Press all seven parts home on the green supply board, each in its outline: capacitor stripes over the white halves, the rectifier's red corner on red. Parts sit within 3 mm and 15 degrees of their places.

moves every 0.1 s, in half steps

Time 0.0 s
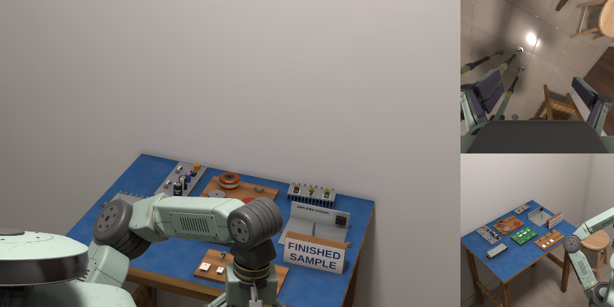C528 R512731508500600500600500508120e451711560

hold
B503500500
B510500500
B521500500
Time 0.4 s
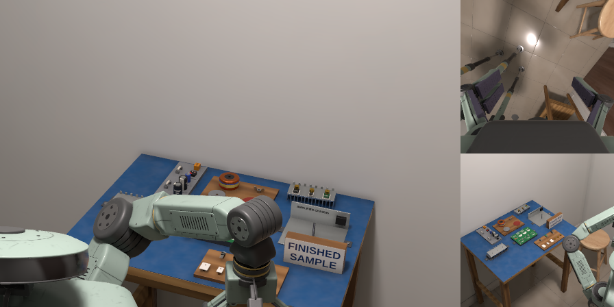C528 R512731510500600500600500508120e451711562

B531500500
B541500501
B550500501
B557500501
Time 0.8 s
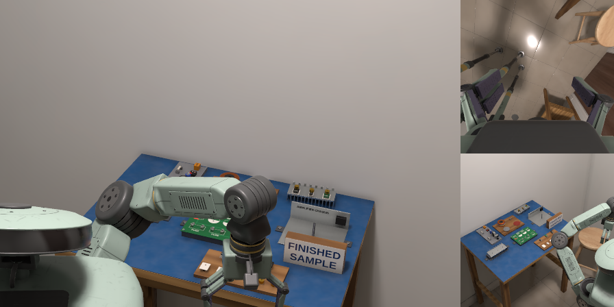C528 R510731528500600500600500508120e450711578

B562500500
B566500501
B570500501
B570500501
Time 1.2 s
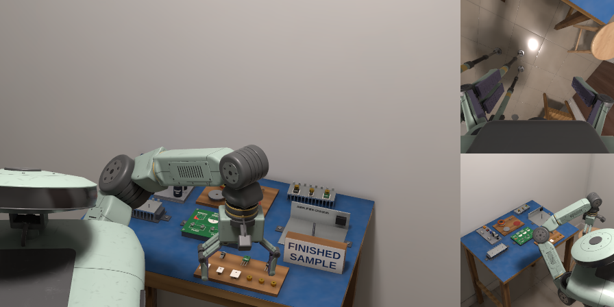C528 R508731557500600500600500508120e447711605

B571500500
B567500501
B564500501
B559500501
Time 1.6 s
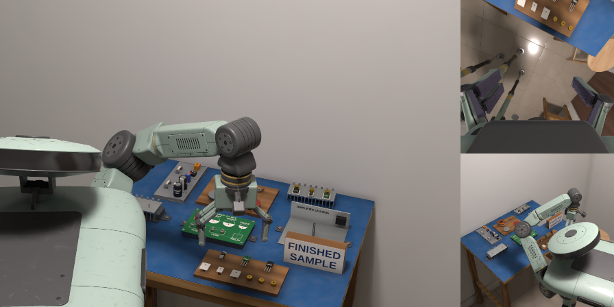C528 R505731585500600500600500509120e445712634

B553500500
B545500500
B536500500
B526500501
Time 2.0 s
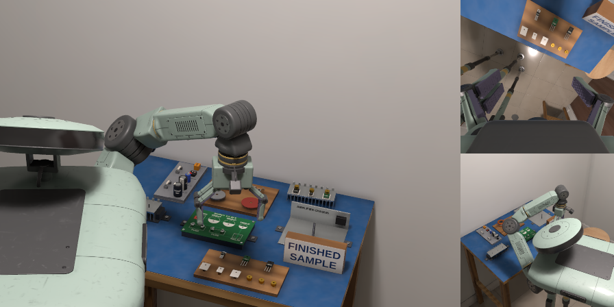C528 R504731603500600500600500509120e443712653

B515500501
hold
hold
hold
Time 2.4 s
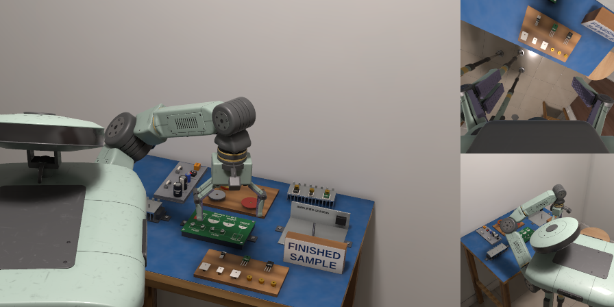C528 R504731605500600500600500509120e442712657

hold
hold
R497502516500502500460
R493506534500504500460
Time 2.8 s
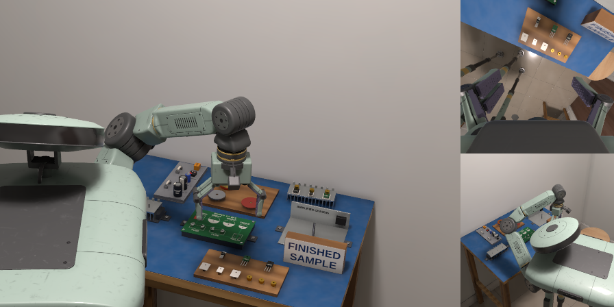C528 R503731607500600500600500508118e442712657

R488514564500506500460
R484520587500508500460e450524538
R479526607500508500460e431522541
R477528622500510500460e424524540
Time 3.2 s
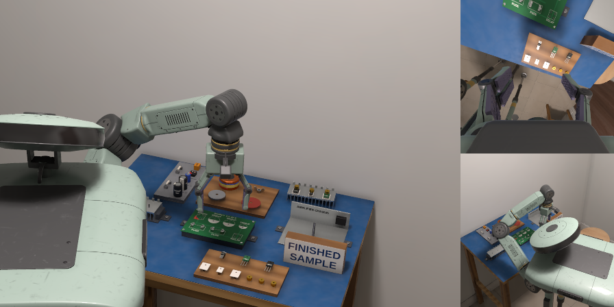C528 R499736626500600500600500502086e432717665

R476532623500512500460e430526534
R476534626501512501460e434528529
R477534624501510501460e440528525
R476534626501510501468e446528521
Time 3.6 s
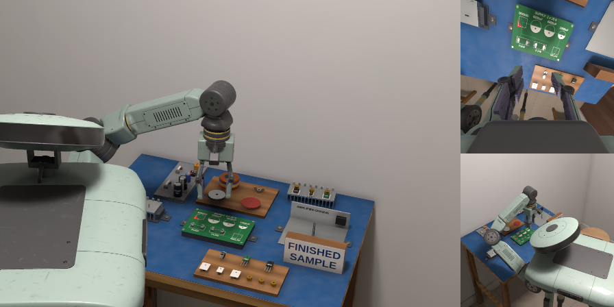C528 R494743652500600499600500494049e418723672

R476534623503510500500e453528517
R477534627503512500500e452514508
R477534624500512500500e458506502
R477532624501510499500e468512506
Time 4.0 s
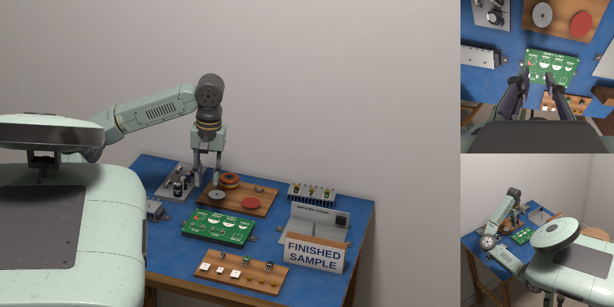C528 R489750679500600499599500485031e408727674

R477534624501510499500e482516508
R477536624503512500500e487504502
R477534624503512500500e497506503
R479532626503510500500e510514507
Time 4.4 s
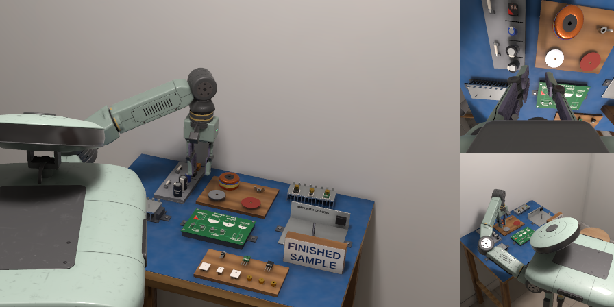C528 R483757705500600499597500477031e405730675

R480534624503510500500
R481532617503510500500
R483526600503510500500
R489522576503508500500
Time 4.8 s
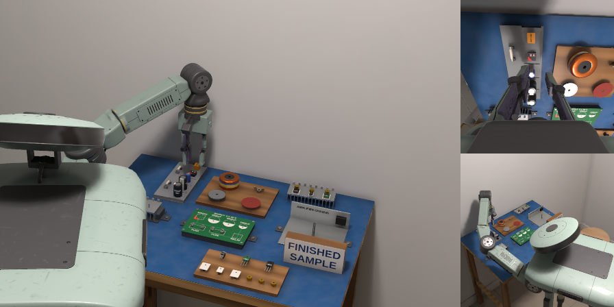C528 R479763727500600499596500471031e411734677

R495516547
R500510524
hold
hold
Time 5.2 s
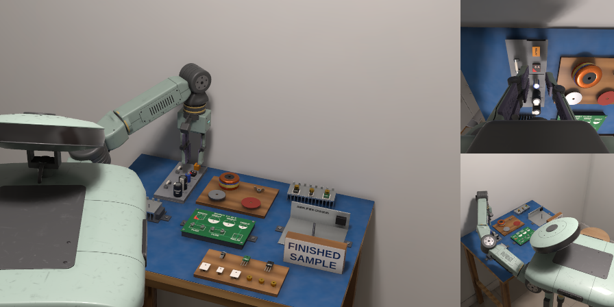C528 R478765732500600500595500469031e414735677

hold
R500498500
hold
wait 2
R500506500
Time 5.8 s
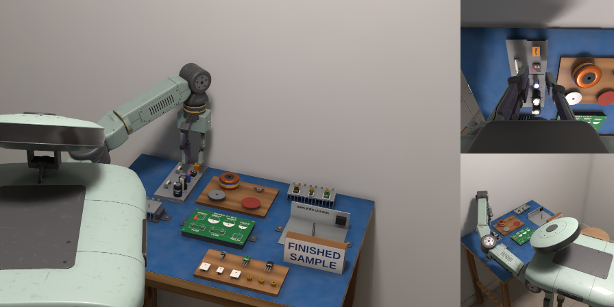C528 R478765732500600500595500470031e414735677

R500514503
R499526504
R499532504
R499536501
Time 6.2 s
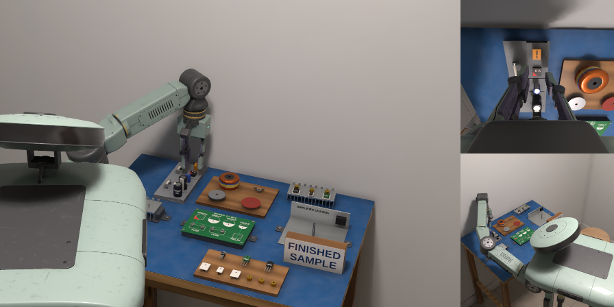C528 R478771733500600500595500470031e412737678

R500534500
R500528500
R500518500
R500510500
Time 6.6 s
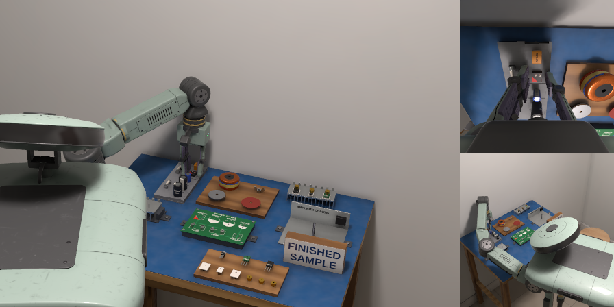C528 R478776733500600500595500470031e410740679

hold
hold
R500500500500500500470
hold
hold
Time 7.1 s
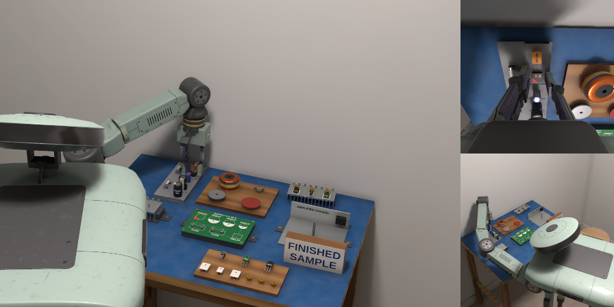C528 R478776733500600500595500470026e410740679

hold
hold
hold
hold
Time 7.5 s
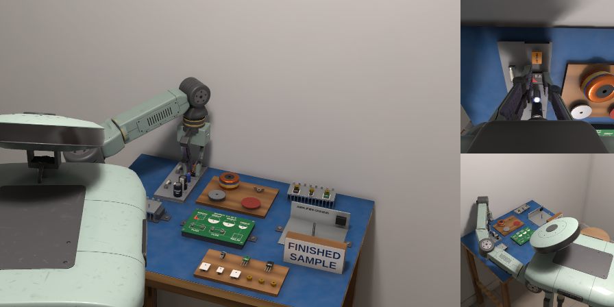C528 R478776733500600500595500470019e410740679

hold
hold
hold
R500490500
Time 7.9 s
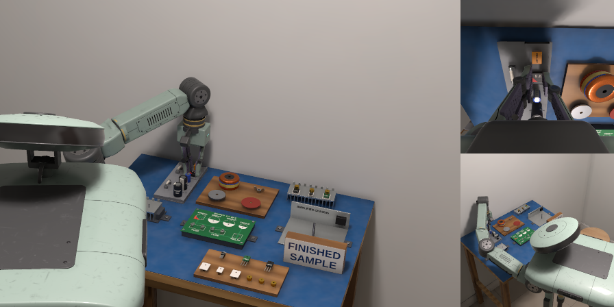C528 R478776733500600500595500470018e410740679

R499480499
R501464496
R502454489
R504448469
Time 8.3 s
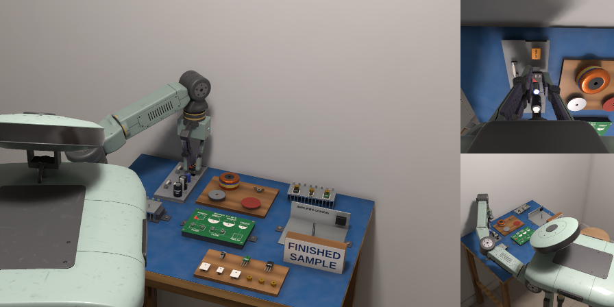C528 R478769732500600500595500470018e412737678

R505450443
R510460417
R513472399
R514490392497502500500
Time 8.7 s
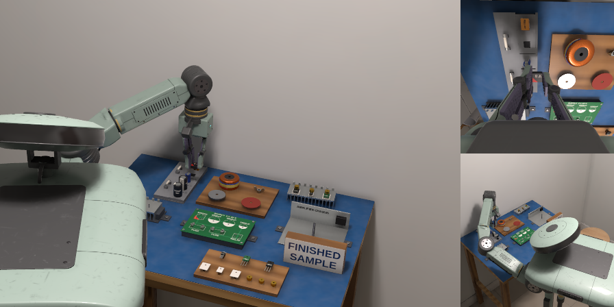C528 R480761716500600501595500470018e406732676

R514502389
R515512384
R514518386
R513522393
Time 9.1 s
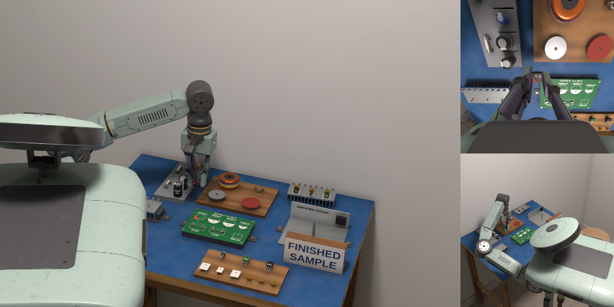C528 R483762692500600501595500469018e400732676

R512526406
R510526431
R507526453
R502524477
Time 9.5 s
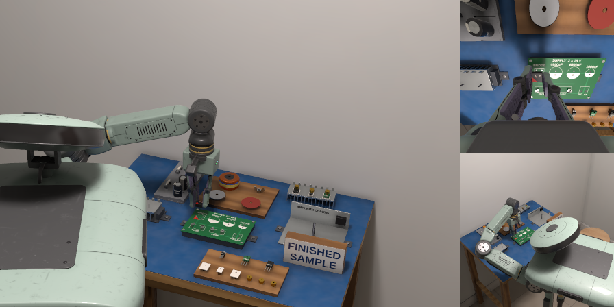C528 R485767677500600500595500469018e399733676

R501520493
R500514500
R500510500
hold
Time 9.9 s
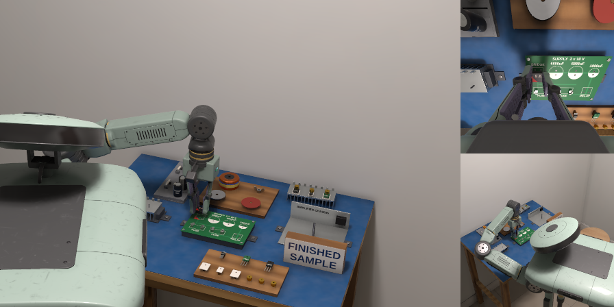C528 R485771676500600500595500469018e399734676

hold
hold
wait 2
R503502500501502501500
R503506500
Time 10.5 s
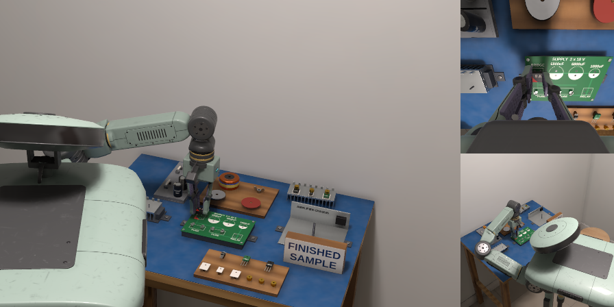C528 R486771676500600500595501468018e399734676

R501508499
R500508500
R500508500
R500510500
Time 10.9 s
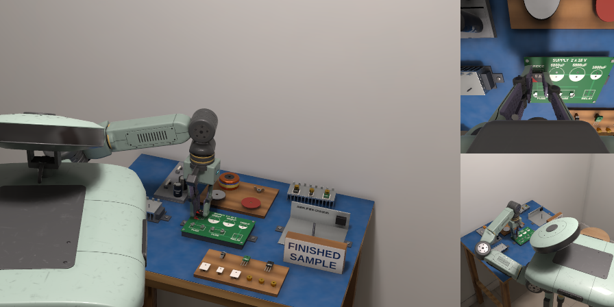C528 R486773676499600500595501468018e399735677

R500516500
R500522500
R500530500
R500542500
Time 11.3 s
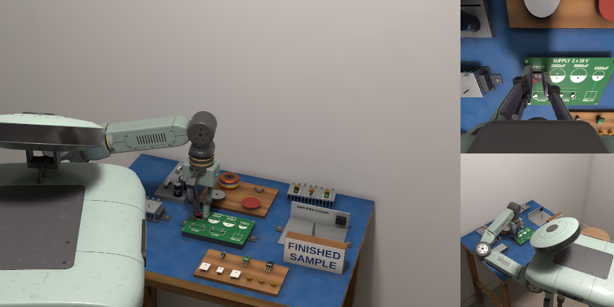C528 R486774676500600501595500468018e398736677

R501542501
hold
R501528501
R501514501
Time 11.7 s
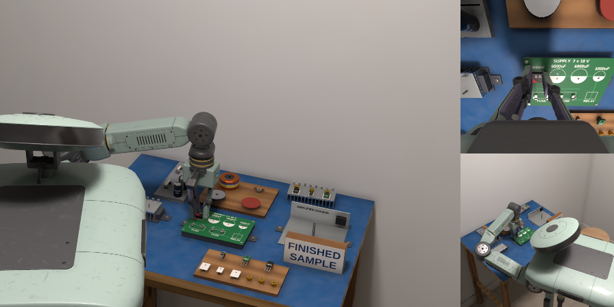C528 R486775676500600501595500468018e398736677

R501504501
R501496501
hold
R500494500
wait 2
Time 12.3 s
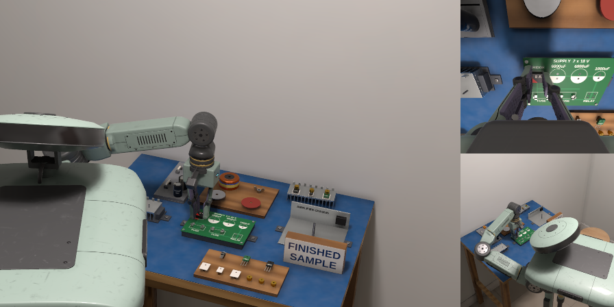C528 R486775676500600501595500468018e398736677

R500500500500500500500
hold
hold
hold
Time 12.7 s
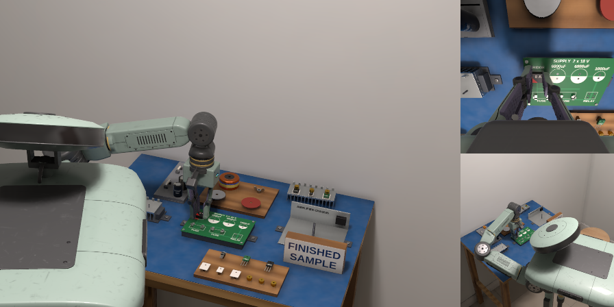C528 R486775676500600501595500468018e398736677

R500500500500500500510
R500500500500500500509
hold
hold
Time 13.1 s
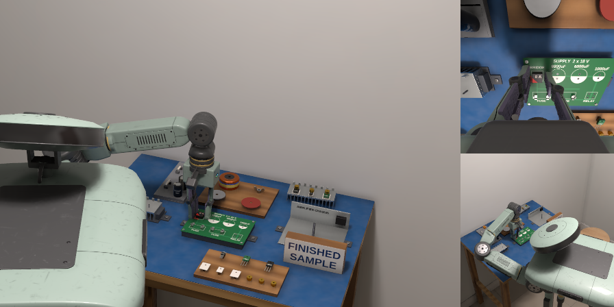C528 R486775676500600501595500468027e398736677

hold
hold
R500486503
R499472513
R498458538503500500500
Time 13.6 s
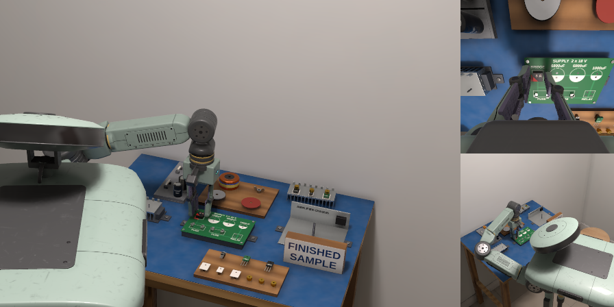C528 R486772677500600501595500468027e399735676

R497452567504500498500
R494456594507500498500
R492468614508500497500
R490484628511498497500
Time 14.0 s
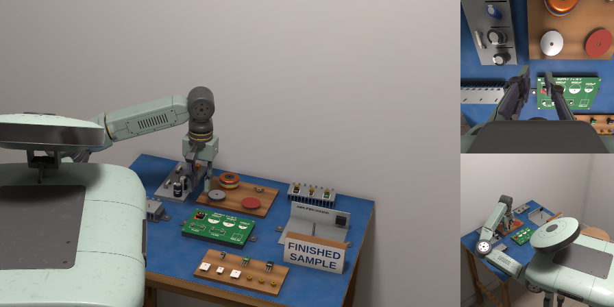C528 R484763695501600505595500468027e400732676

R490496634512498495500
R492502635512500495500
R490506634511500497500
R491510624513498498500
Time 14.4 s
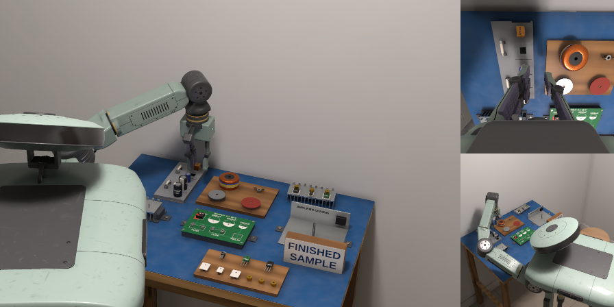C528 R482763723504599511595500469027e405734677

R492512608513498498500
R495514581510500498500
R497512554507500498500
R499510528
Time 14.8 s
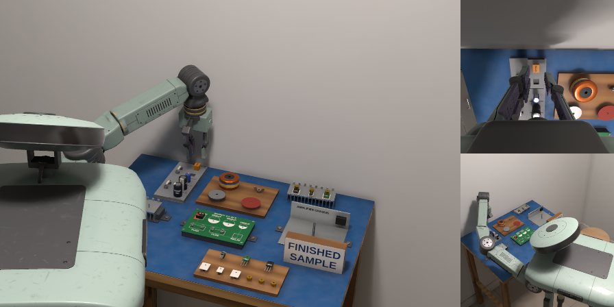C528 R481765740505598517595500470027e410735677

R500506508
R500504500501500499500
hold
hold
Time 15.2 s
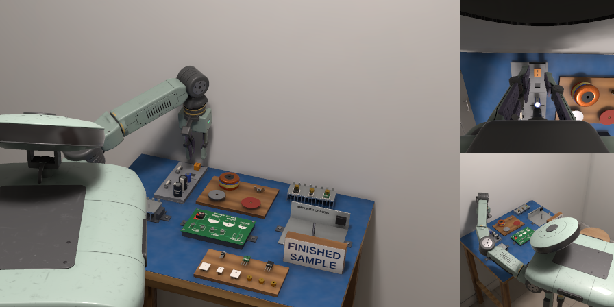C528 R480766741506598518595500470027e410736678

hold
hold
R501504501
R503510500
R501520499
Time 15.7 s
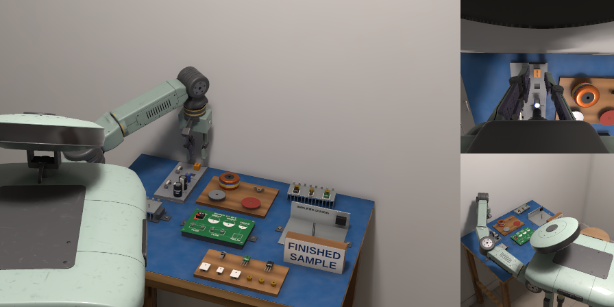C528 R481767741506598518595500470027e410736678

R500528500
R499530501
R500530500
R500522500
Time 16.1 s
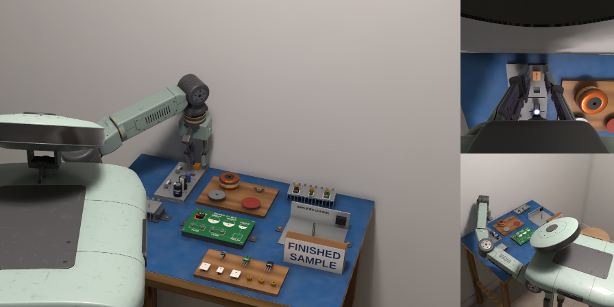C528 R481773741506598518595500470027e408739679

R500516500
R500508500
hold
hold
R500500500500500500473
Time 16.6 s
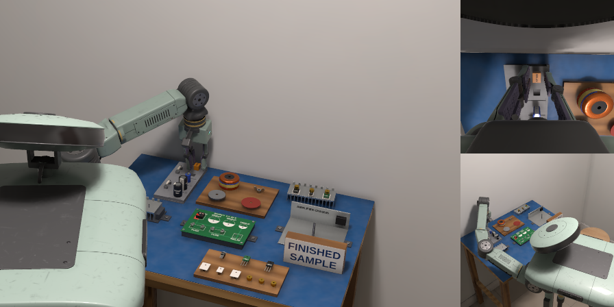C528 R481775741506598518595500470027e407740679

hold
hold
hold
hold
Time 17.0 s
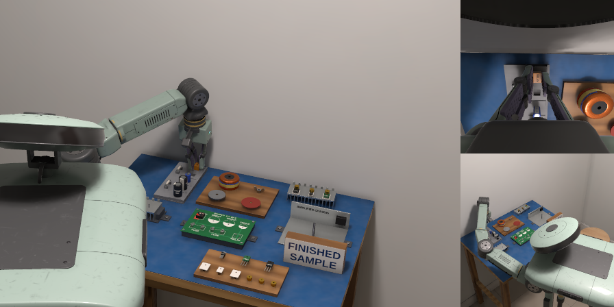C528 R481775741506598518595500470016e407740679

hold
hold
hold
hold
